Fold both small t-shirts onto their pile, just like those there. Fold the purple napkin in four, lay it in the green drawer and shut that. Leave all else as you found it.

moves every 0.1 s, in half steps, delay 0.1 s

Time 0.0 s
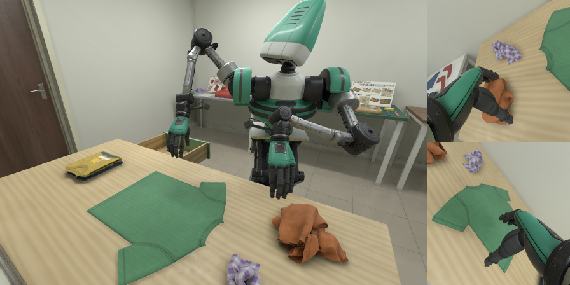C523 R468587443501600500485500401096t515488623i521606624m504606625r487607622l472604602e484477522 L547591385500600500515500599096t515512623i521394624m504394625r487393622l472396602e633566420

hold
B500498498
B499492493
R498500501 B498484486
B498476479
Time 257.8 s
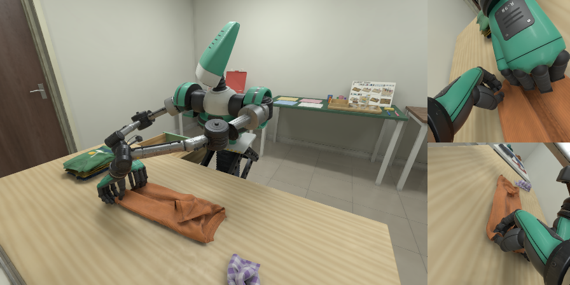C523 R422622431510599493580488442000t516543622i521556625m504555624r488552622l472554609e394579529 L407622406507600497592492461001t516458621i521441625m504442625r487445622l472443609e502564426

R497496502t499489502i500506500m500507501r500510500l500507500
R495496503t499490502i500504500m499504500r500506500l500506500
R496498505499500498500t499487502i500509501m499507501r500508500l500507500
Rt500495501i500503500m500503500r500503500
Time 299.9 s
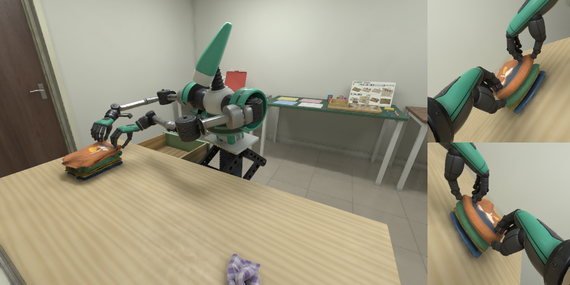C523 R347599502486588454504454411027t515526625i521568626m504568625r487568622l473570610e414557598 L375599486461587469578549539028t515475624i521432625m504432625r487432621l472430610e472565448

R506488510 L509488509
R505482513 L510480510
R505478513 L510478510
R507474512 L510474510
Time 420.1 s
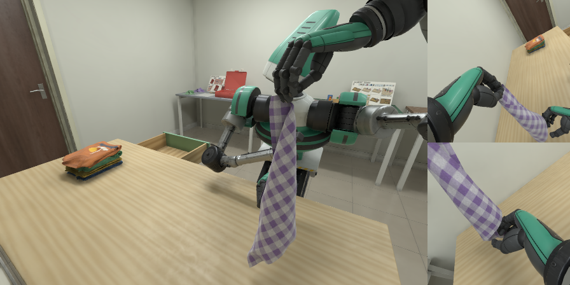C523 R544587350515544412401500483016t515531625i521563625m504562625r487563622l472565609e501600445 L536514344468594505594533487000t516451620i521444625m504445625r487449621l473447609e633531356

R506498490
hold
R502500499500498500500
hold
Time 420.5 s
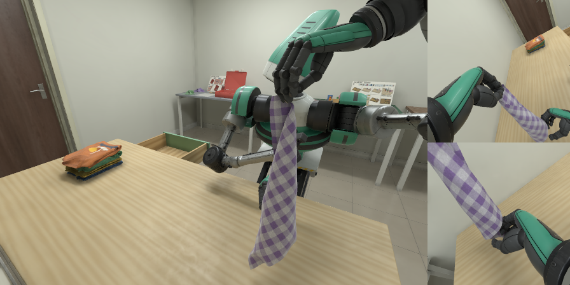C523 R545587348515545412401500483016t515531625i521563625m504562625r487563622l472565609e502600444 L536514344468594505594533487000t516451620i521444625m504445625r487449621l473447609e633531356

hold
hold
hold
hold
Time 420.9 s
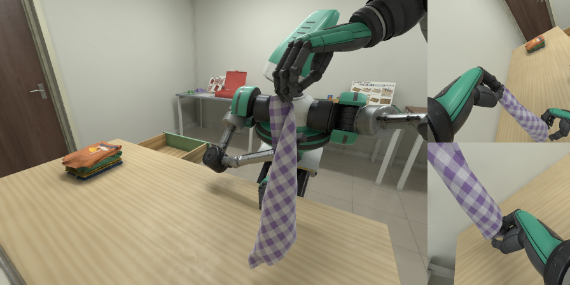C523 R545587348516545412402500482016t515531625i521563625m504562625r487563622l472565609e502600444 L536514344468594505594533487000t516451620i521444625m504445625r487449621l473447609e633531356

hold
hold
hold
hold
hold
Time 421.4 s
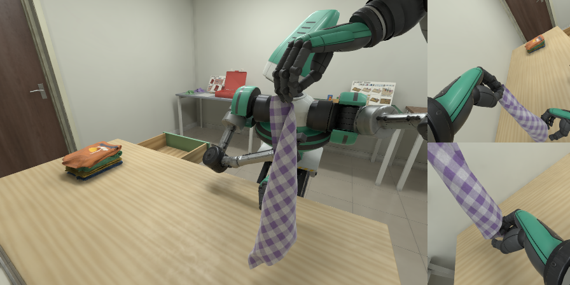C523 R545587348516545412402500482016t515531625i521563625m504562625r487563622l472565609e502600444 L536514344468594505594533487000t516451620i521444625m504445625r487449621l473447609e633531356

hold
hold
hold
hold
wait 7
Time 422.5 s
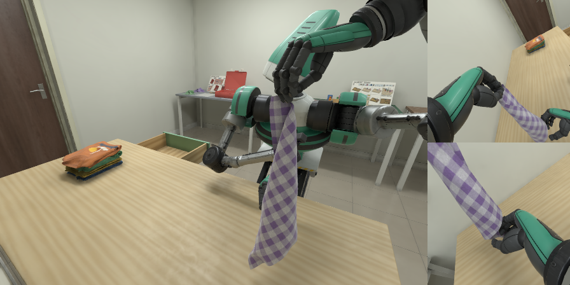C523 R545587348516545412402500482016t515531625i521563625m504562625r487563622l472565609e502600444 L536514344468594505594533487000t516451620i521444625m504445625r487449621l473447609e633531356

hold
hold
hold
hold
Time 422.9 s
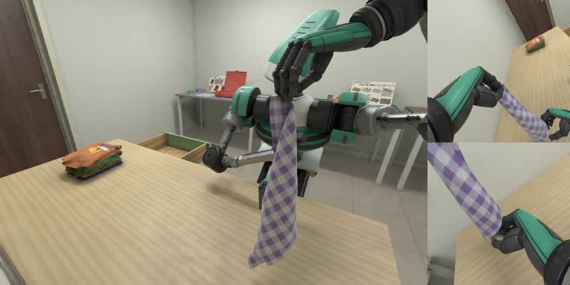C523 R545587348516545412402500482016t515531625i521563625m504562625r487563622l472565609e502600444 L536514344468594505594533487000t516451620i521444625m504445625r487449621l473447609e633531356

hold
hold
hold
hold
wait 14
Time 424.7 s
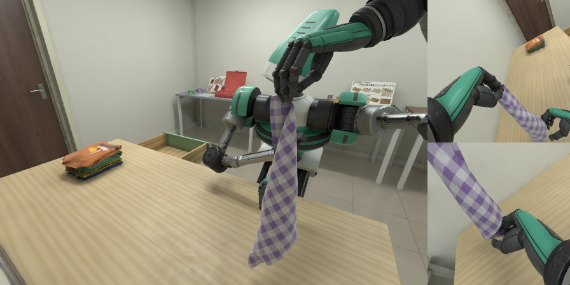C523 R545587348516545412402500482016t515531625i521563625m504562625r487563622l472565609e502600444 L536514344468594505594533487000t516451620i521444625m504445625r487449621l473447609e633531356

hold
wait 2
R498498501t500502500i500498500m500498500r500498500l500498500
Rt500505499m500499500r500494500l500494500
R498500501t501509497i500496499m500498499r500494500l500494500
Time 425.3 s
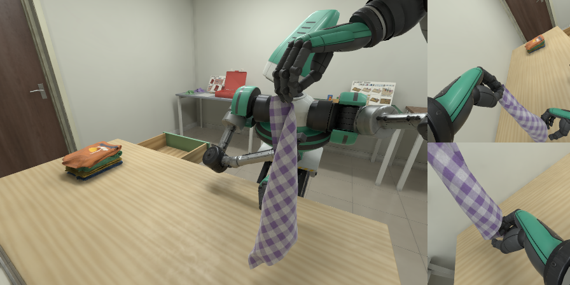C523 R545587348516545412402500482014t515532625i521562625m504561625r487562622l472563609e502600444 L536514344468594505594533487000t516451620i521444625m504445625r487449621l473447609e633531356

R498500501t500504500i500496500m500495500l500497500
R497498499t500501500i500499500m500499500r500497500l500498500
R497498499t500504499i500498499m500499499l500498500
Rt500502500i500496500m500496500r500495500l500495500
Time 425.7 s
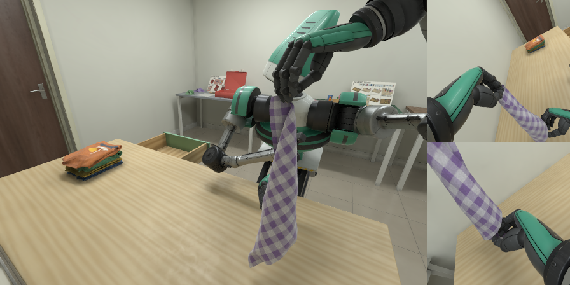C523 R544587348516545412402500482006t516538624i521558625m504558625r487556622l472558609e502600444 L536514344468594505594533487000t516451620i521444625m504445625r487449621l473447609e633531356

R498500501r500495500l500494500
Rt499500501r500494500l501494500
Rt499502501i500495500m500495500r500495500l501495500
Rt500503501i500495500m500495500
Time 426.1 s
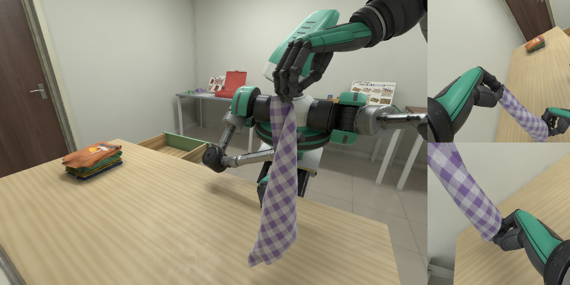C523 R544587348516545412402500482000t515540624i521554625m504554625r487550622l472552610e501600444 L536514344468594505594533487000t516451620i521444625m504445625r487449621l473447609e633531356

Rt500505500i500494499m500495500
Rt500507499i500494498m500495499
Ri500496498m500499499
Rt501511496i499493498m500497498
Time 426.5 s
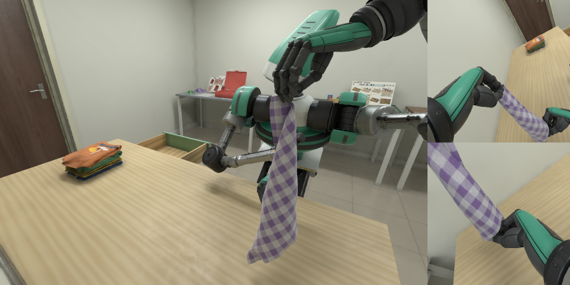C523 R544587348516545412402500482000t515540626i522552626m504550626r487547622l473549610e501600444 L536514344468594505594533487000t516451620i521444625m504445625r487449621l473447609e633531356

Rt502516494i499490497m501496498
Rt502517493i499489496m501495498
hold
Ri498490496
hold
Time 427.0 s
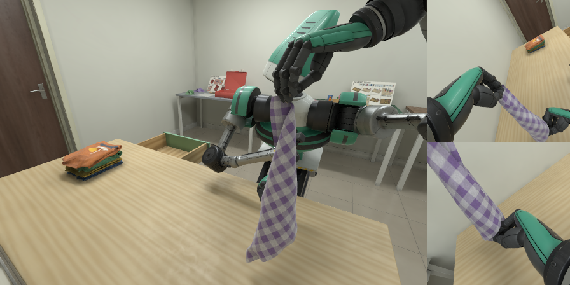C523 R544587348516546412402500482000t515542625i522551626m504550626r487547622l473549610e501600444 L536514344468594505594533487000t516451620i521444625m504445625r487449621l473447609e633531356

hold
hold
hold
hold
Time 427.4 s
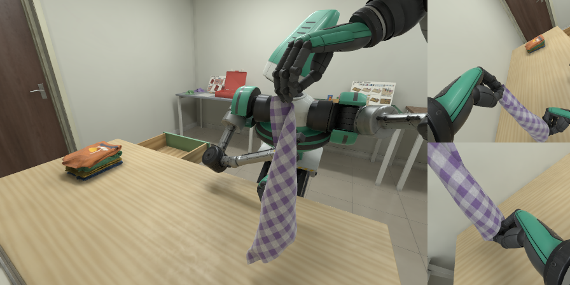C523 R544587348516545412402500482000t514542625i521552626m504549626r487547622l473549610e501600444 L536514344468594505594533487000t516451620i521444625m504445625r487449621l473447609e633531356

hold
hold
hold
hold
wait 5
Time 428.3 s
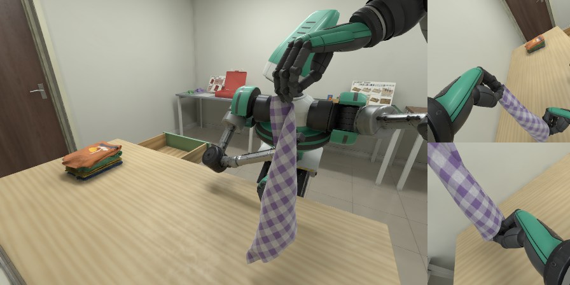C523 R544587348516545412402500482000t514542625i521552626m504549626r487547622l473549610e501600444 L536514344468594505594533487000t516451620i521444625m504445625r487449621l473447609e633531356

hold
hold
R496496509500498500500
R489494518502494499500
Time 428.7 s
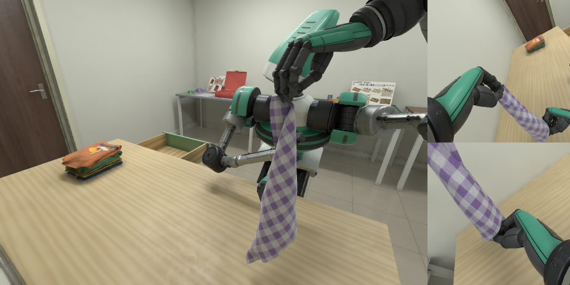C523 R544587348516546412402500482000t514542625i521552626m504549626r487547622l473549610e501600444 L536514344468594505594533487000t516451620i521444625m504445625r487449621l473447609e633531356

R484492525503492501500
R483490528503492501500
R482490529503490501500e466494526
R477488529504490500500e462490530
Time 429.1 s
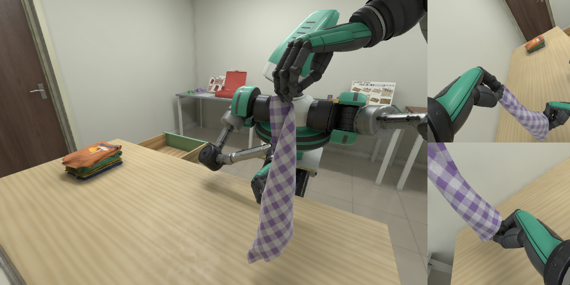C523 R541585354521547414403500476000t514542625i521552626m504549626r487547622l473549610e497600449 L536514344467594505594533487000t516451620i521444625m504445625r487449621l473447609e633531356

R472486527505488502500e463490532
R468486525504486503500e461488536
R464486522505484504500
R462480522506482506500
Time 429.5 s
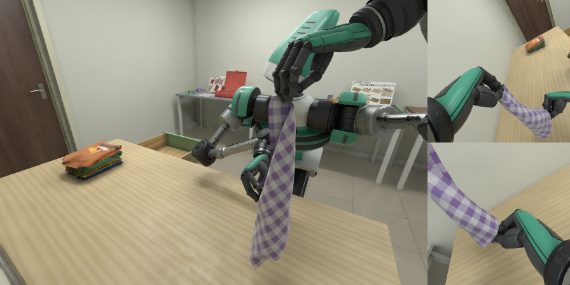C523 R535583359528550418406500467000t514542625i521552626m504549626r487547622l473549610e489598456 L536514344468594505594533487000t516451620i521444625m504445625r487449621l473447609e633531356

R463480521508482507500
R463480521507482508500
R465480520506482506500
R465480520506482506500e463466544
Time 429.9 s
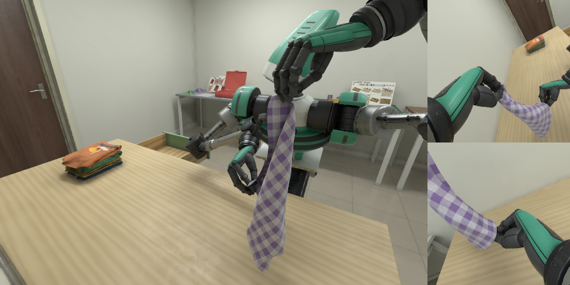C523 R527579364536556425411497454000t514542625i521552626m504549626r487547622l473549610e480593465 L536514344467594505594533487000t516451620i521444625m504445625r487449621l473447609e633531356

R470480519506484506500e465464540
R471480518505486504500
R474484515505488504500
R479486512505490504500
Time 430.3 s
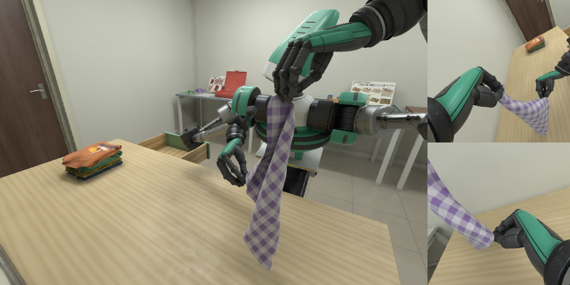C523 R521576368542560432416496445000t514542625i521552626m504549626r487547622l473549610e473586473 L536514344467594505594533487000t516451620i521444625m504445625r487449621l473447609e633531356

R488492507
R497496502500498500500
hold
hold
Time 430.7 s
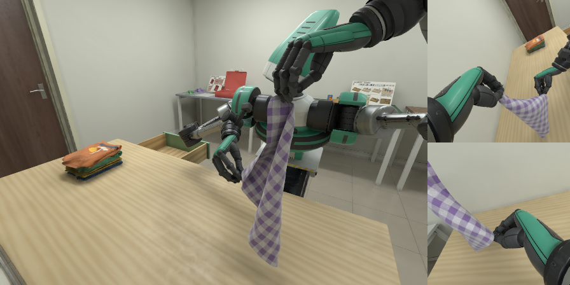C523 R518574369544562435419495441000t514542625i521552626m504549626r487547622l473549610e471584477 L536514344468594505594533487000t516451620i521444625m504445625r487449621l473447609e633531356

hold
hold
hold
hold
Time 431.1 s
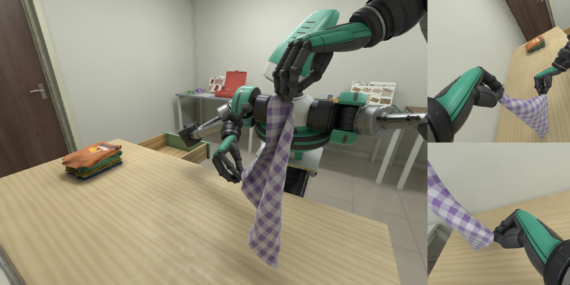C523 R518574369544562435419495441000t514542625i521552626m504549626r487547622l473549610e471584477 L536514344468594505594533487000t516451620i521444625m504445625r487449621l473447609e633531356

hold
hold
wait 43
R488492502502496503500 L502504499
R473484506501492506500 L503508498499498498500
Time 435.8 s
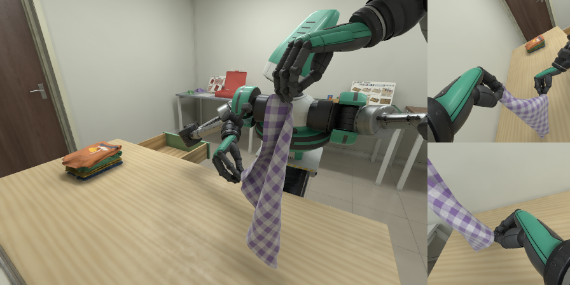C523 R518574369544562435419495441000t514542625i521552626m504549626r487547622l473549610e471584477 L536514344468594505594533487000t516451620i521444625m504445625r487449621l473447609e633531356

R465478508502492508500 L504512500
R462478510505490509500 L504514500500498500500
R459474509505488509500 L506514499500496500500
R459474509503488510500 L506516499
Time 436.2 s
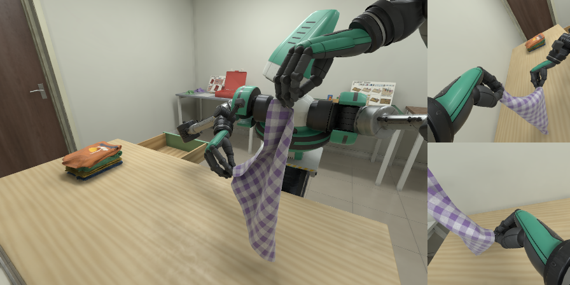C523 R512570371544566439423492436000t514542625i521552626m504549626r487547622l473549610e468579481 L536517344468595504594532488000t516451620i521444625m504445625r487449621l473447609e635532356

R458470510504488511500 L506518499500498500500
R457470508505488513500 L507520501500496500500
R458468507505488513500 L507522501
R460468506505486513500 L507524501500496500500
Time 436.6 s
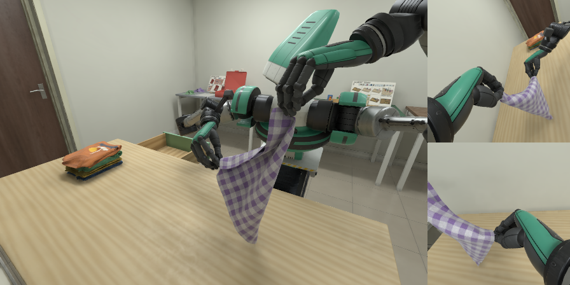C523 R502565373543572446430489429000t514542624i521552626m504550626r487547622l473549610e465573486 L538521343468595503594532491000t516451620i521444625m504445625r487449621l473447609e638534356

R463466504505484513500 L509524500e522510502
R467466502505486513500e493476499 L509524500500496500500e523508501
R471468502503488514500 L508524498500494500500e523510503
R474468503503490517500 L509524500500494500500
